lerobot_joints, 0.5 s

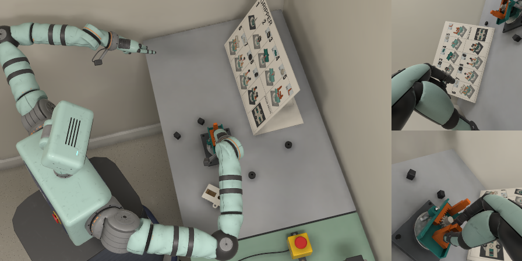R joints 61 55 -45 103 105 -73 7, 510 -117 110, 4 4 -100, 40 91 5, 1, tips 13 31 105, 13 51 105, 6 38 54. L joints 35 104 -23 126 92 -36 8, 478 301 223, 45 8 -89, -64 73 -26, 61, tips 13 11 103, 13 -89 104, 5 -37 63. Torso joints 246. Base. Camera 74 -784 1838, 21 40 -89, 81 -59 -7
{"right_j1.pos": 61.0, "right_j2.pos": 55.3, "right_j3.pos": -44.7, "right_j4.pos": 103.4, "right_j5.pos": 104.7, "right_j6.pos": -73.1, "right_j7.pos": 6.8, "right_grip.pos": 1, "right_thumb_x.pos": 12.8, "right_thumb_y.pos": 30.5, "right_thumb_z.pos": 105.1, "right_index_x.pos": 13.0, "right_index_y.pos": 50.9, "right_index_z.pos": 105.2, "right_middle_x.pos": 5.6, "right_middle_y.pos": 37.8, "right_middle_z.pos": 53.9, "left_j1.pos": 35.0, "left_j2.pos": 104.0, "left_j3.pos": -22.9, "left_j4.pos": 126.5, "left_j5.pos": 91.6, "left_j6.pos": -36.2, "left_j7.pos": 8.4, "left_grip.pos": 75, "left_thumb_x.pos": 12.8, "left_thumb_y.pos": 10.6, "left_thumb_z.pos": 103.2, "left_index_x.pos": 13.0, "left_index_y.pos": -88.8, "left_index_z.pos": 103.9, "left_middle_x.pos": 4.7, "left_middle_y.pos": -36.8, "left_middle_z.pos": 63.0, "t1.pos": 246.2, "forward.pos": 0.0, "left.pos": 0.0, "turn_left.pos": 0.0}

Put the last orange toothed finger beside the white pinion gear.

{"right_j1.pos": 61.1, "right_j2.pos": 54.6, "right_j3.pos": -45.0, "right_j4.pos": 102.1, "right_j5.pos": 105.7, "right_j6.pos": -73.9, "right_j7.pos": 4.1, "right_grip.pos": 1, "right_thumb_x.pos": 12.8, "right_thumb_y.pos": 29.6, "right_thumb_z.pos": 105.1, "right_index_x.pos": 13.0, "right_index_y.pos": 51.9, "right_index_z.pos": 105.2, "right_middle_x.pos": 5.6, "right_middle_y.pos": 37.8, "right_middle_z.pos": 53.8, "left_j1.pos": 35.0, "left_j2.pos": 104.1, "left_j3.pos": -22.9, "left_j4.pos": 126.5, "left_j5.pos": 91.6, "left_j6.pos": -36.2, "left_j7.pos": 8.4, "left_grip.pos": 75, "left_thumb_x.pos": 12.7, "left_thumb_y.pos": 10.2, "left_thumb_z.pos": 103.3, "left_index_x.pos": 12.9, "left_index_y.pos": -89.0, "left_index_z.pos": 104.2, "left_middle_x.pos": 4.7, "left_middle_y.pos": -36.7, "left_middle_z.pos": 62.9, "t1.pos": 246.2, "forward.pos": 0.1, "left.pos": 0.1, "turn_left.pos": 0.0}
